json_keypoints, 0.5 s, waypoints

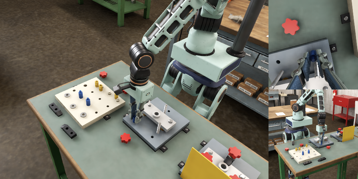R 480 43 915, 0 0 -100, -1 -100 0, 17. Base. Camera 907 434 1543, -55 -53 -65, -73 68 7
{"arm": {"points": [480.5, 42.6, 1035.2, 480.2, 61.3, 915.3, 479.9, 24.7, 915.2]}, "base": [0.0, 0.0, 0.000]}

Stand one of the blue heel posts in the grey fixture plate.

{"arm": {"points": [480.6, 42.9, 1034.6, 480.6, 69.7, 914.6, 479.9, 15.9, 914.6]}, "base": [-0.4, 0.0, 0.000]}
